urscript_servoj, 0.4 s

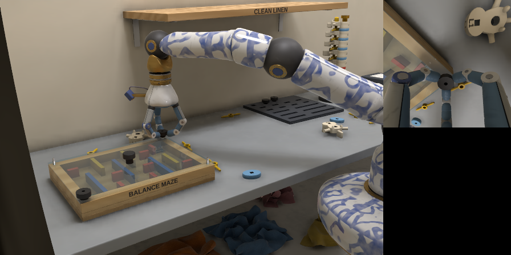R joints -57 56 -41 43 34 89 103, 508 417 51, -1 1 -100, 30 -95 -1, 24, tips 0 -22 132, 16 9 132, -17 8 133. Torso joints 373. Base. Camera -462 912 433, 81 -49 -32, -53 -85 -3
servoj([-0.9977, 0.9779, -0.7187, 0.7554, 0.5872, 1.5506, 1.7932])
rq_move(212)
set_thumb([0.000, -0.022, 0.132])
set_index([0.016, 0.009, 0.132])
set_middle([-0.017, 0.008, 0.133])
set_torso([0.373])
set_base([0.000, 0.000, 0.0000])

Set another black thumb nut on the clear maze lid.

servoj([-1.0385, 0.9923, -0.8233, 0.7785, 0.6692, 1.5543, 2.6416])
rq_move(238)
set_thumb([0.000, -0.020, 0.130])
set_index([0.015, 0.009, 0.129])
set_middle([-0.016, 0.008, 0.131])
set_base([0.000, 0.000, -0.0001])
